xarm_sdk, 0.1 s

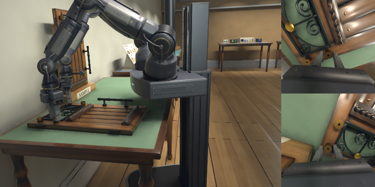R 515 -86 47, 0 0 -100, -7 100 0, 34. L 537 170 47, 0 0 -100, -65 76 0, 34. Base. Camera 300 1126 385, -14 -95 -26, -99 16 -4
right.set_servo_cartesian([514.6, -85.8, 47.0, -179.8, 0.1, -176.2])
right.set_gripper_position(265)
left.set_servo_cartesian([536.8, 169.8, 47.3, -179.8, 0.1, -139.6])
left.set_gripper_position(266)
base.move(0.0, 0.0, 0.0)

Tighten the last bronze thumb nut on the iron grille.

right.set_servo_cartesian([514.5, -85.9, 47.3, -179.8, 0.1, -149.7])
left.set_servo_cartesian([535.7, 169.6, 46.6, -179.9, 0.1, -113.1])
